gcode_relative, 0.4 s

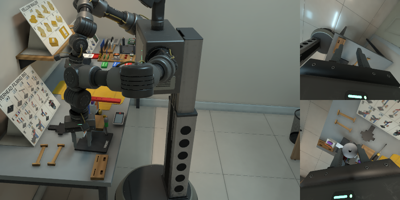R 473 107 327, 23 12 -97, 48 -88 0, 42. L 419 461 257, 0 0 -100, 100 4 0, 42. Base. Camera 338 1418 1002, -16 -85 -50, -99 16 4

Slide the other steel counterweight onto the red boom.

T1 G91 G1 X0.4 Y0.4 Z-9.2 A0.0 B0.0 C0.0 S32.1
